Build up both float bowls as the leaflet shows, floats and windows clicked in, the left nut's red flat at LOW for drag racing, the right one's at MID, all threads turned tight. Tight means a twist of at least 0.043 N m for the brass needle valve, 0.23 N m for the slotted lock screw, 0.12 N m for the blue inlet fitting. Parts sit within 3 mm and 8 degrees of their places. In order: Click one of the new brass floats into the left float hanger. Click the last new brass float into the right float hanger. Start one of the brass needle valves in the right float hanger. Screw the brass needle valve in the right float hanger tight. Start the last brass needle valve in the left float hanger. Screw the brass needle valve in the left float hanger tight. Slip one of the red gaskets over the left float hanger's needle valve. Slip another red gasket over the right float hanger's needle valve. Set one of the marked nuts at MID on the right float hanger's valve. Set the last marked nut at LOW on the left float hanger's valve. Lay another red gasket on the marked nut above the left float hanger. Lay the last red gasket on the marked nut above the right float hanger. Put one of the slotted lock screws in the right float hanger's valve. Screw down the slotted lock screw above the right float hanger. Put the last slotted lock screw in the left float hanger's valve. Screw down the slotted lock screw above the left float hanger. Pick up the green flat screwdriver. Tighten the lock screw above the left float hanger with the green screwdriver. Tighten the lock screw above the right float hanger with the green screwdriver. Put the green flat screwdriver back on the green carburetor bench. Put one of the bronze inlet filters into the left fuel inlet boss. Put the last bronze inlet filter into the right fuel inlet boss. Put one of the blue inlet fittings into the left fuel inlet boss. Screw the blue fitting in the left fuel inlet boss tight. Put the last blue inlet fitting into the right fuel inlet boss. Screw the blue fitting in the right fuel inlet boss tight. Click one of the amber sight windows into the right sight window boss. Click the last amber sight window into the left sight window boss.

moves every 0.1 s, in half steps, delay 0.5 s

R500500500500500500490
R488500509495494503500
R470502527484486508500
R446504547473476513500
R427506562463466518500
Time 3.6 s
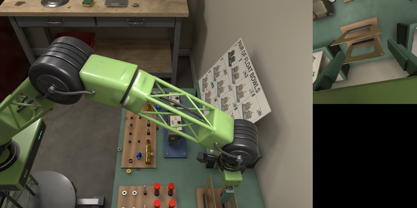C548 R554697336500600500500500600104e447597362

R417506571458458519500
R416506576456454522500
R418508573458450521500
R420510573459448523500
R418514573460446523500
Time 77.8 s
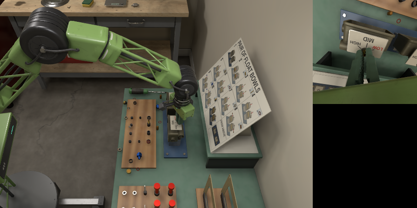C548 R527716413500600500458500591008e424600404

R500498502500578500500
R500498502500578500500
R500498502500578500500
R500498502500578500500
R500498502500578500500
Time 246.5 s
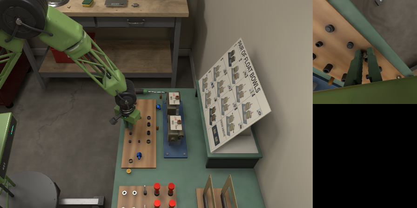C548 R469746427500600500413500550013e407586415

R569438478500434500500
R573444477500434500500
R575450479500434500500
R577454481500434498500
R579456479500434498500
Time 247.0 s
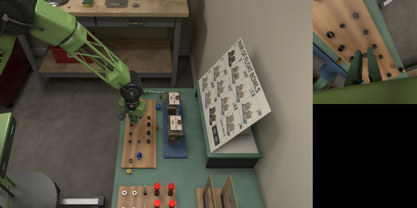C548 R478731425500600500403500524013e402582412

R581462479500432500500
R585466481500432500500
R585468481500434500500
R581470481500436500500
R571482485500444498500
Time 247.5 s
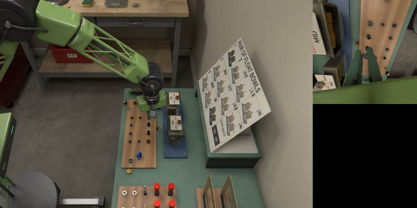C548 R497717420500600500406500467013e406584407

R555498488500456498500
R532516494500474498500
R514528497
R502518500
R500508500500500500500
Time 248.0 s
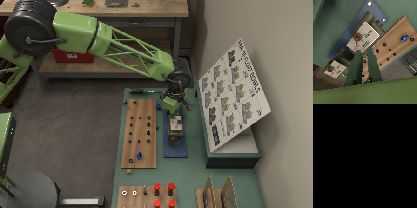C548 R522707413499600500449500414013e417593404

hold
hold
hold
R500502500500500506500
R500506500503502512500
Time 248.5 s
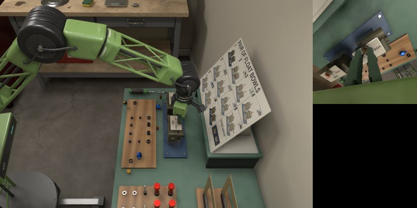C548 R528710412500600500464500407013e423599403

R500510500503502510500
R500508498
R500508500
R500512500
R500510500
R500508500
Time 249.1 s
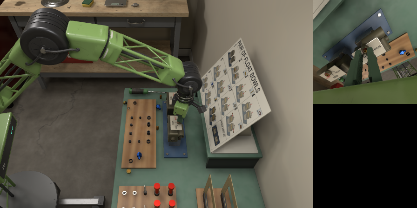C548 R528711412496600501463499407013e425601403

R500506500
R500500500
hold
hold
hold
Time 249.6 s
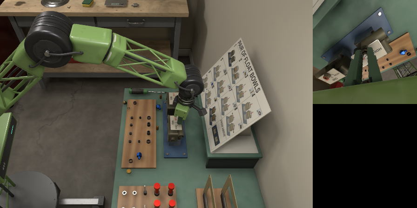C548 R527714412494600501463499407013e426603403

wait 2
R500502500500514500500
R500502500500530500500
R500502498500536500500
R500502498500538500500
R500502500500536500500
R498502500500536500500
R500502500500536500500
R500502500500534500500
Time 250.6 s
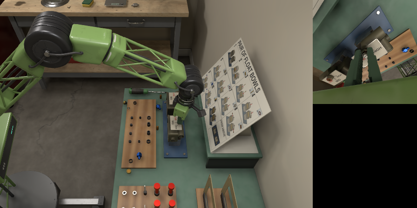C548 R527714412494600502453499412013e426603403

R500502500500520500500
R500502500500506500500
hold
hold
R500502502500500500510
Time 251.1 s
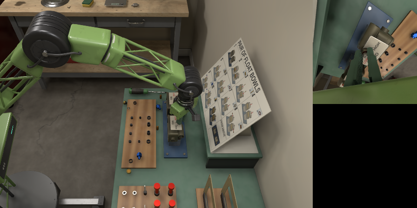C548 R527714412495600504425499433013e426602402

R500502500500500500508
hold
hold
hold
hold
